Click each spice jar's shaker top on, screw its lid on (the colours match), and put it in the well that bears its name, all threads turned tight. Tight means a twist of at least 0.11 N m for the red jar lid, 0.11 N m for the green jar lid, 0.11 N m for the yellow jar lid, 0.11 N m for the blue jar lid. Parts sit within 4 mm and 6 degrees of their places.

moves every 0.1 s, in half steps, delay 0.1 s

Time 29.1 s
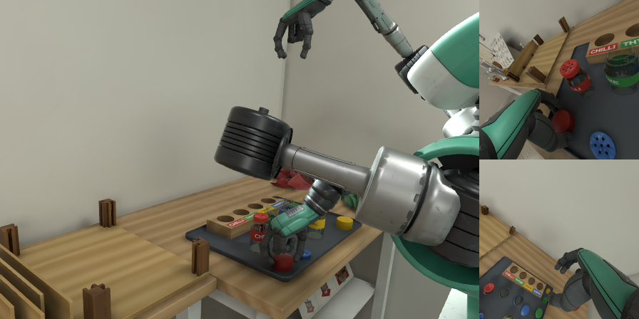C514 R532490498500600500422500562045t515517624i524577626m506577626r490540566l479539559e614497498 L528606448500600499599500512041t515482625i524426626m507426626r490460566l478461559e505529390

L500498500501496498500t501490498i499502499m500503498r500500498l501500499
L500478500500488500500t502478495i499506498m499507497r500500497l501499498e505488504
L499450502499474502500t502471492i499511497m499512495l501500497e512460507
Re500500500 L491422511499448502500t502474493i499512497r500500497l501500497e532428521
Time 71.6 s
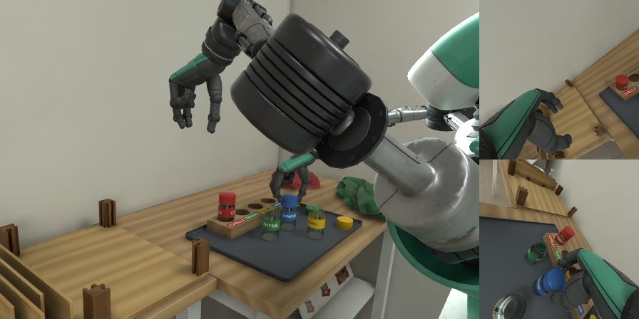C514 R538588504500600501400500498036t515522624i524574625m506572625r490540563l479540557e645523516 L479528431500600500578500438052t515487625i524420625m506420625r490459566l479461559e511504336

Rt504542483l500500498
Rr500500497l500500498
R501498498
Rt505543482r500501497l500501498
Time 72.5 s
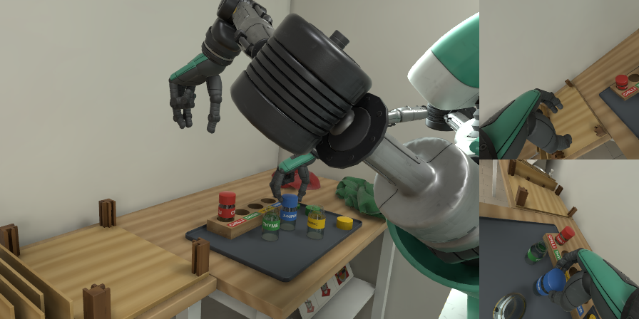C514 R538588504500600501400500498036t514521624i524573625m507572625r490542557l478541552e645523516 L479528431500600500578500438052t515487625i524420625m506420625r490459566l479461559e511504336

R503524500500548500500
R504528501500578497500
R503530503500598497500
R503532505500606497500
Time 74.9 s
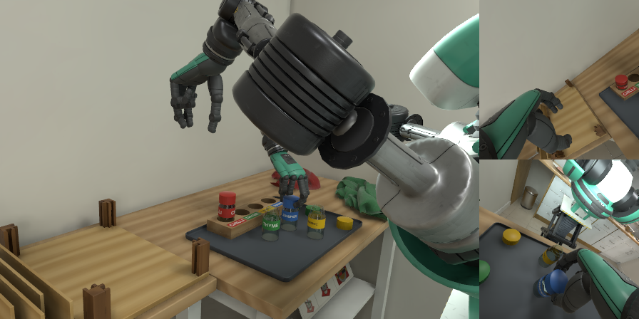C514 R540590502499600501540501408035t507519623i524569624m508570623r490542556l478542551e609534512 L480527431500600500578500438052t515487625i524420625m506420625r490459566l479461559e511504336

R500530503498546499500
hold
hold
hold
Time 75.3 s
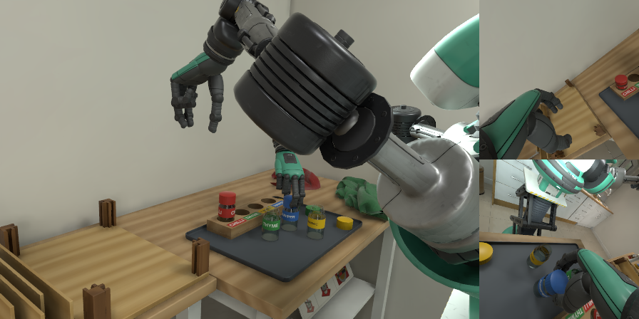C514 R540590502499600500512500401035t505520623i525568624m507570623r490543556l478542551e614535514 L480527431500600500578500438052t515487625i524420625m506420625r490459566l479461559e511504336

R499506504500498497500t513542485i497483495m498482494
R499480507500488497500t513539487i497485496m498483495
R502456520500456500500t511536489i497485496m499484495
R504438529499426502500t508534490i497485496m500485496
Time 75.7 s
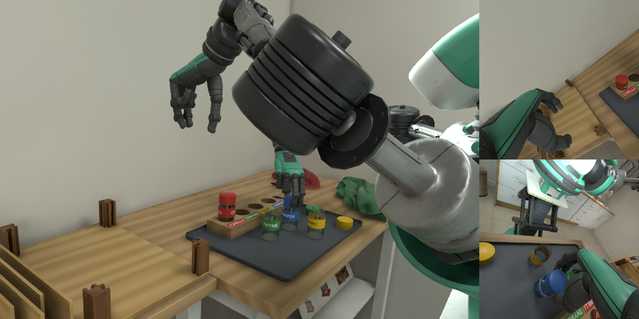C514 R540588503500600500520500402036t509519624i524570625m506570624r490543556l478542551e611533512 L479528431500600500578500438052t515487625i524420625m506420625r490459566l479461559e511504336

R506448534500424500500t506533491m500486496e437472466
R505468535500434497500t505532491i498485496e448464462
R507480539500440497500t504531491m499486495e453442456
R506488544498442499500i498486496m499487495e449430442 Le500500500
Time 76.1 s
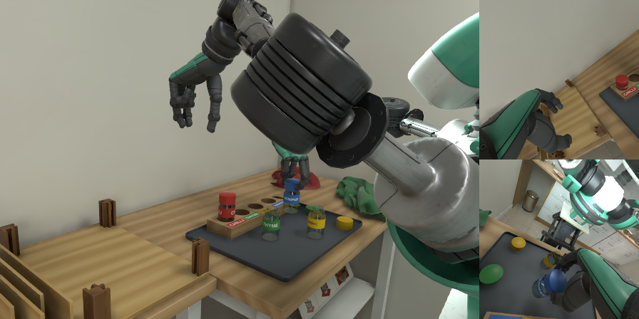C514 R541578511500600500567500425036t509519624i524571625m506571625r490543556l478542551e599525505 L479527431500600500578500438052t515487625i524420625m506420625r490459566l479461559e511504336

R502488551499438502500t504530492e449438437
R502488554499436502500e454464446
R500494560500426500500t504529492
R494498570500412500500t504529492e488510493
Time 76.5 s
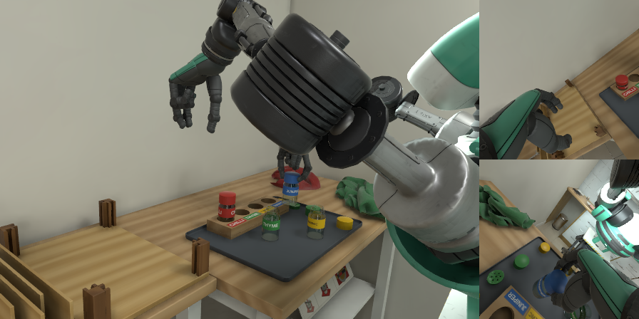C514 R542576522499600499593500464036t508519624i524570625m506571625r490543556l478542551e590516494 L479527431500600500578500438052t515487625i524420625m506420625r490459566l479461559e511504336

R481508573500404500500i499487497e498522509
R465514570500402503500t504529493e503526515 Le499500502
R452516549500406503500e504514511
R444516524502414501500e502510507 Le497506500
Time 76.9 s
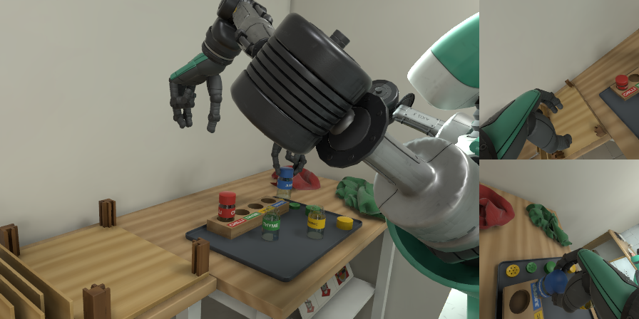C514 R537577537500600499594501533036t506520623i525570625m506571625r490543556l478542551e590521496 L479527431500600500578500438052t515487625i524420625m506420625r490459566l479461559e511505336

R448512504502432501500e503506505
R460506495502452501500e504496501
R477506494502472501500
R490504497500488503500
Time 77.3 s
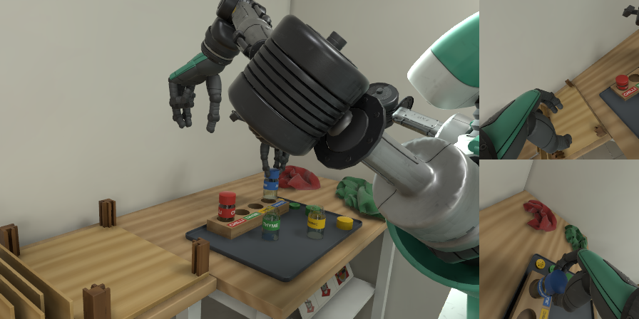C514 R527579538501600500570499571036t506520624i525570625m506571625r490543556l478542551e590521496 L479528431500600500578500438052t515487625i524420625m506420625r490459566l479461559e511505336

Rt504528493
hold
hold
R501498498
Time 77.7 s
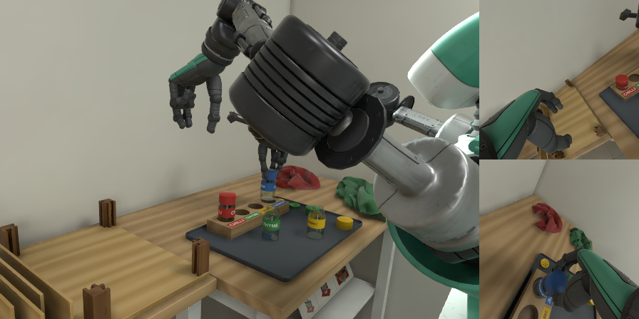C514 R526579538500600500568500573035t504520623i525569625m506571625r490543556l478542551e591521496 L479528431500600500578500438052t515487625i524420625m506420625r490459566l479461559e511505336

hold
R505502504500498500500
R510506510
R510506510
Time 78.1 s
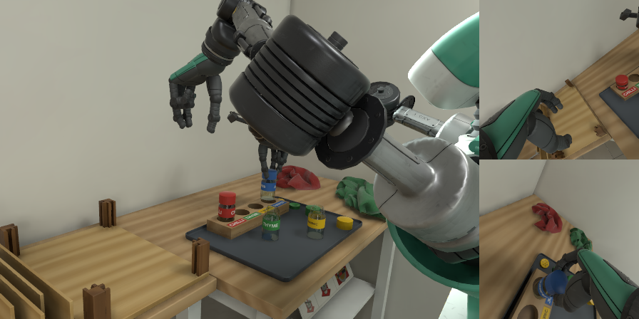C514 R527580538500600500568500574035t504520623i525569625m506571625r490543556l478542551e592520497 L479528431500600500578500438052t515487625i524420625m506420625r490459566l479461559e511505336

hold
R502504501
R500512500t507528493m500486495
R500518500
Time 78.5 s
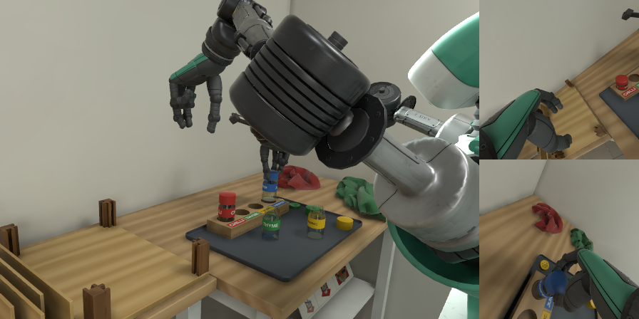C514 R528582539500600500568500574035t504520623i525569625m506571625r490543556l478542551e592521498 L479528431500600500578500438052t515487625i524420625m506420625r490459566l479461559e511505336

R498520499
R500520497
R501516498
R503510500
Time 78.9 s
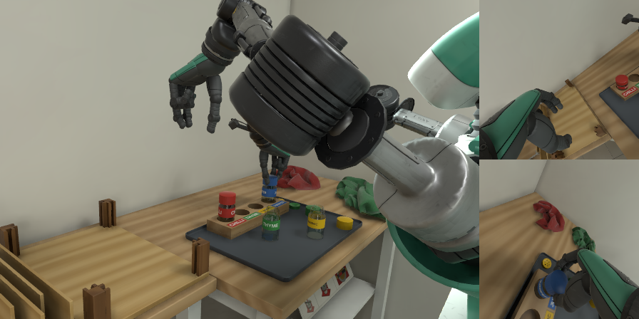C514 R528586539500600500568500574035t504520623i525569625m507571625r490543556l478542551e592523498 L479528431500600500578500438052t515487625i524420625m506420625r490459566l479461559e511505336

hold
R500502500
hold
hold
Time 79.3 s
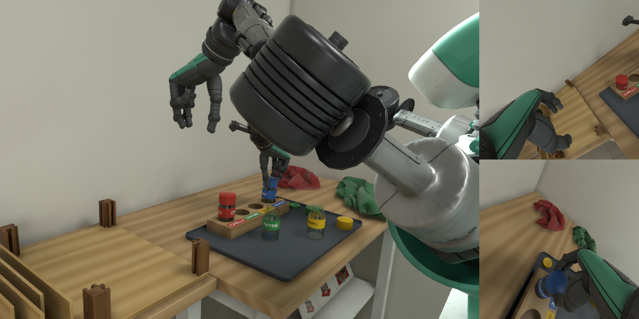C514 R528586539500600500568500574035t504520623i525569625m507571625r490543556l478542551e592523498 L479528431500600500578500438052t515487625i524420625m506420625r490459566l479461559e511505336

R500500500t508528493i497488497
hold
hold
hold
hold
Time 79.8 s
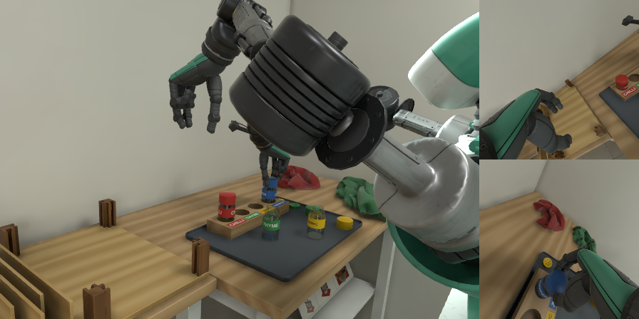C514 R528586539500600500568500574036t505520623i524570625m507571625r490543556l478542551e592523498 L479528431500600500578500438052t515487625i524420625m506420625r490459566l479461559e511505336

R500498500
hold
hold
hold
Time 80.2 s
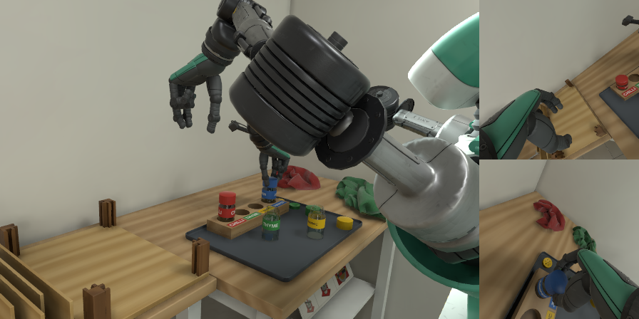C514 R528586539500600500568500574036t505519624i524570625m507571625r490543556l478542551e592523498 L479528431500600500578500438052t515487625i524420625m506420625r490459566l479461559e511505336

R500502500t504519497i499492498m500491497
R500504500500502500500t501504500i500498500m500498500
Rt500499500i500501500m500501500
R502502501500502500500t500499500i500502500m500502500
Rt500499500i500503500m500502500
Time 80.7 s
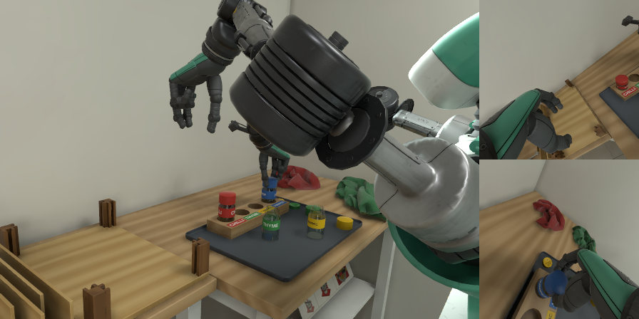C514 R528586539500600500568500573039t505517624i524571625m507572625r490543556l478542551e591523498 L479528431500600500578500438052t515487625i524420625m506420625r490459566l479461559e511505336

R502496501t500499500i500503500m500503500
R500472500500498500500t503495500i500507500m500506500r500499502l500499501
R504446501500490500500t507495500i500507500m500506500r500497503l501497503
R529444503500468500500t508497500r500498506l501498505
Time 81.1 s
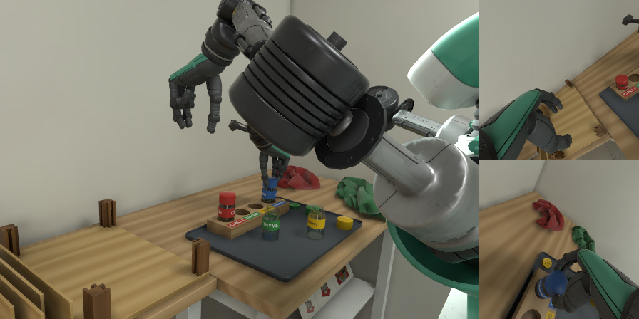C514 R528583539500600500568500574048t506514624i524576625m507577625r490542557l478541552e593520498 L479528431500600500578500438052t515487625i524420625m506420625r490459566l479461559e511505336

R553460505500446500500t506500500r500499504l500499503
R569514508499434502500t504501500r500500503l500500502e625472559
R572570507499430502500r500500502l500500502e633528568
R564598504499432502500r500500502e619556560
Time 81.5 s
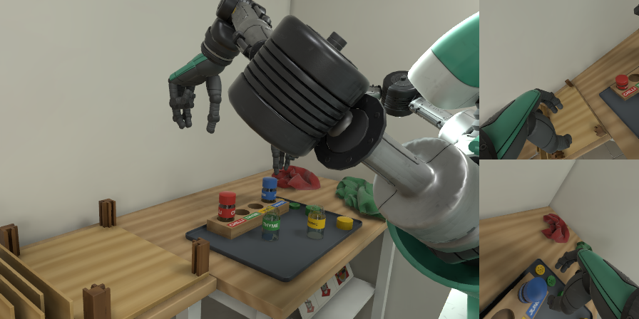C514 R539581541500600500533500594052t514512624i524580625m507580625r490540562l478539556e618516510 L479528431500600500578500438052t515487625i524420625m506420625r490459566l479461559e511505336

R550596502499440502500m499501500r500500502e601560542
R534576500500454500500r500500502l501500502e571548525
R523554498500468500500r500500502
R511528499500484500500r500500502
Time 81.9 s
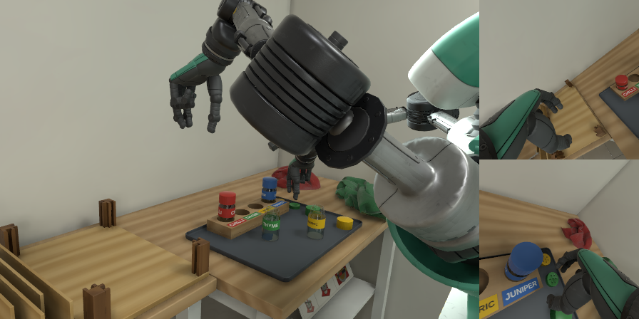C514 R549599541500600500493500600052t514513624i524580625m506580625r490540565l479539558e634526517 L479528431500600500578500438052t515487625i524420625m506420625r490459566l479461559e511504336

R506512499500494500500l500500501
hold
hold
hold
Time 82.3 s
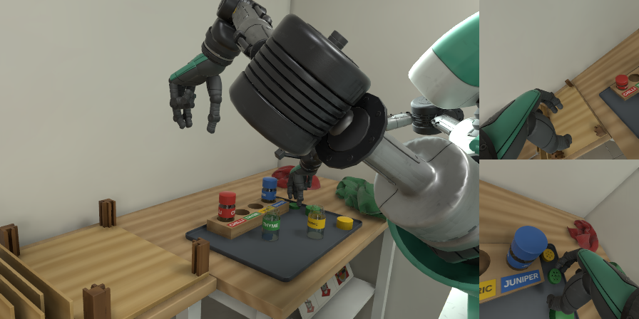C514 R550602541500600500488500599052t514513624i524580625m506581625r490540566l479539559e635527517 L479528431500600500578500438052t515487625i524420625m506420625r490459566l479461559e511504336

R505500491t501502500i499499500
R510504485t501509500i499496500m500497500r500500499l500500499
R507508488t500502500i500499500m500498500r500501500l501500500
R504512495t500508500i500496500m500496500r500500499e503516503
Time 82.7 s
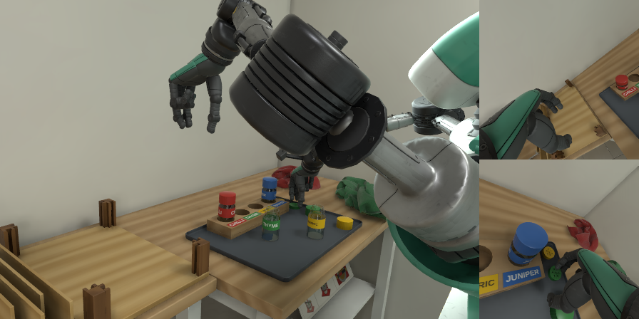C514 R551603539500600500488500599045t515518624i524577625m506579625r490540566l479539559e636527517 L479528431500600500578500438052t515487625i524420625m506420625r490459566l479461559e511504336

R500514500t500497500i500501500m501500500r500500501l500500501e505518504
R500514500e500516503
R499508502
R500504500
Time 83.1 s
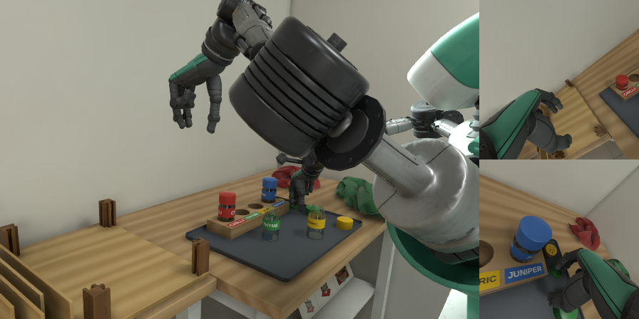C514 R551605539500600500488500599047t515516624i523577625m507578625r490540566l478539560e636530518 L479528431500600500578500438052t515487625i524420625m506420625r490459566l479461559e511505336

R501504498
hold
hold
R502504494
R504504485
